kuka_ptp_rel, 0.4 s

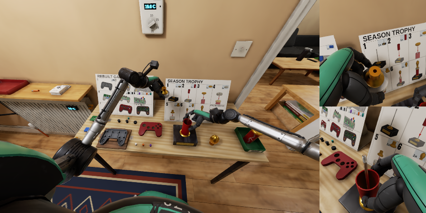R joints 62 46 -83 88 107 -32 1, 485 -49 132, -30 52 -80, 86 51 1, 40, tips 15 18 124, 24 74 126, 6 72 125, -10 42 56, -22 41 51. L joints 29 23 -16 108 38 -76 47, 548 105 281, 7 -58 -81, -99 -13 0, 34, tips 15 -13 124, 15 -79 125, 6 -45 63, -10 -43 56, -22 -42 51. Torso joints 342. Base. Camera 99 19 627, 70 17 -70, 23 -97 -1

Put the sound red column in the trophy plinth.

R: PTP_REL {A1 -0.33, A2 -0.37, A3 0.23, A4 -0.63, A5 0.19, A6 -0.10, A7 -0.50}
R: GRIP(25.6)
R: SET_thumb({thumb_x -1.1, thumb_y 0.8, thumb_z -0.8})
L: PTP_REL {A1 0.11, A2 -0.05, A3 -0.04, A4 -0.24, A5 0.02, A6 0.05, A7 -0.07}
L: GRIP(18.7)
